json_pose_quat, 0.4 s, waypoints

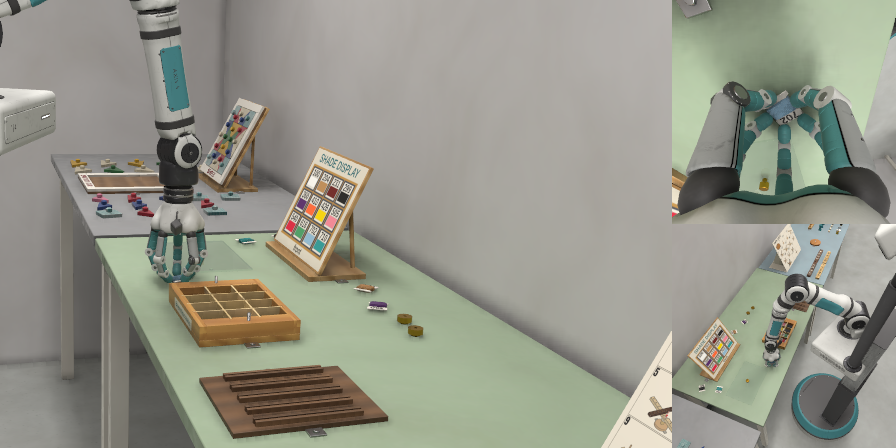R 384 288 877, 0 0 -100, -67 74 0, 38, tips 0 -28 146, 24 -7 146, 15 22 146, -15 21 146, -22 -7 147. Base. Camera 628 -1532 1394, 4 98 -21, 100 -3 6
{"arm": {"position": [0.384, 0.288, 0.877], "rotation": [0.002, 0.360, -0.933, 0.000], "gripper": 0.038, "thumb": [0.000, -0.028, 0.146], "index": [0.024, -0.007, 0.146], "middle": [0.015, 0.022, 0.146], "ring": [-0.015, 0.021, 0.146], "little": [-0.022, -0.007, 0.147]}, "base": [0.000, 0.000, 0.000]}

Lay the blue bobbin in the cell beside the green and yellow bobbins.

{"arm": {"position": [0.385, 0.288, 0.878], "gripper": 0.020, "thumb": [0.000, -0.023, 0.145], "index": [0.016, -0.006, 0.142], "middle": [0.013, 0.016, 0.144], "ring": [-0.013, 0.016, 0.144], "little": [-0.013, -0.004, 0.143]}}
